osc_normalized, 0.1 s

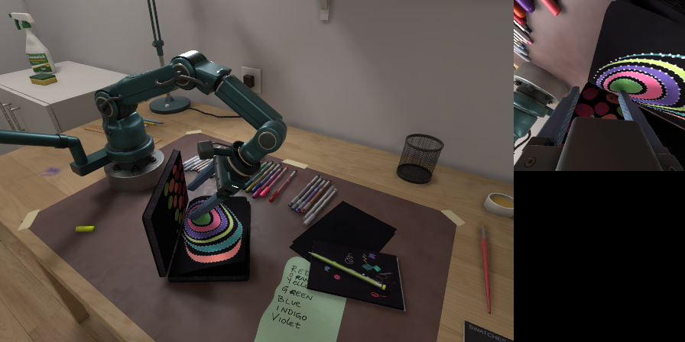R 236 -25 39, -65 -29 -71, 67 -66 -34, 61. Camera 626 -341 434, -48 68 -56, 82 57 -2

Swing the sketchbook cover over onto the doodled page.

[0.013, 0.002, 0.017, -0.016, -0.039, -0.017, -0.49]
